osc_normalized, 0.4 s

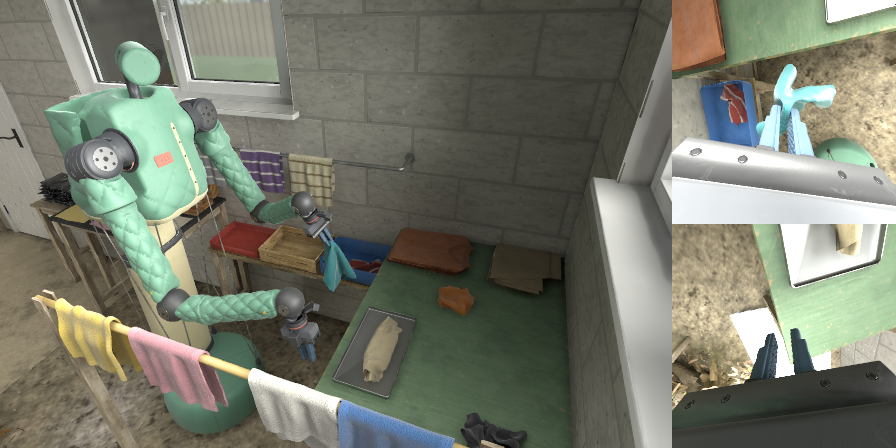R 807 -272 936, 24 -7 -97, 97 2 24, 19. L 660 202 1034, 36 21 -91, -31 -89 -33, 11. Base. Camera 1301 -1014 1974, -38 76 -53, 91 41 -6

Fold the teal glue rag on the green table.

[-0.002, -0.001, 0.002, 0.000, 0.000, 0.000, 0.66, 0.247, -0.230, 0.220, 0.113, -0.030, -0.390, 0.87, 0.000, 0.000, 0.000]
